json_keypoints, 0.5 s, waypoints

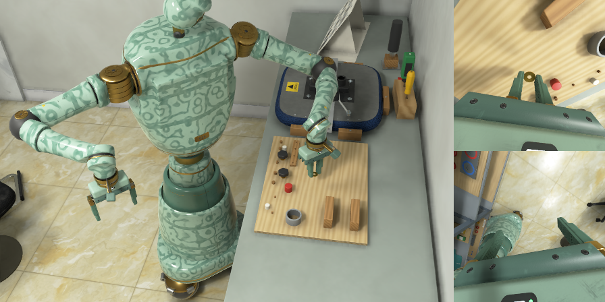R 358 -407 202, -1 0 -100, 0 -100 0, 110. L 475 269 86, 2 0 -100, -4 -100 0, 23. Base. Camera 1500 -602 1367, -67 35 -66, 51 86 -6
{"right": {"points": [359.3, -407.0, 322.2, 358.2, -341.8, 202.3, 358.6, -471.8, 202.1]}, "left": {"points": [472.9, 269.0, 206.3, 474.5, 247.1, 86.3, 476.1, 290.4, 86.3]}, "base": [0.0, 0.0, 0.000]}

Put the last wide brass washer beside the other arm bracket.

{"right": {"points": [359.2, -407.1, 322.1, 358.2, -342.0, 202.2, 358.6, -472.0, 202.1]}, "left": {"points": [391.1, 399.1, 231.8, 391.3, 379.8, 111.8, 392.7, 419.1, 111.9]}, "base": [-0.1, 0.1, 0.000]}
